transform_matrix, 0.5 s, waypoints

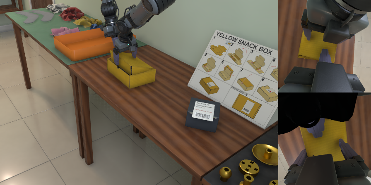R 268 25 92, 14 27 -95, 99 5 16, 94. L 254 79 124, 2 -47 -88, -100 -5 1, 0. Base. Camera -334 -1101 666, 45 73 -52, 86 -51 4
right matrix: -0.085 0.987 0.139 0.268 0.962 0.045 0.269 0.025 0.259 0.156 -0.953 0.092; gripper: 0.094
left matrix: 0.045 -0.999 0.015 0.254 -0.880 -0.047 -0.472 0.079 0.472 0.008 -0.882 0.124; gripper: 0.000
base: 0.000 0.000 0.000

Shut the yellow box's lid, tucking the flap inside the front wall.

right matrix: -0.059 0.996 0.070 0.269 0.963 0.038 0.268 0.025 0.265 0.083 -0.961 0.092
left matrix: 0.044 -0.999 0.016 0.251 -0.885 -0.047 -0.463 0.079 0.464 0.006 -0.886 0.113; gripper: 0.001
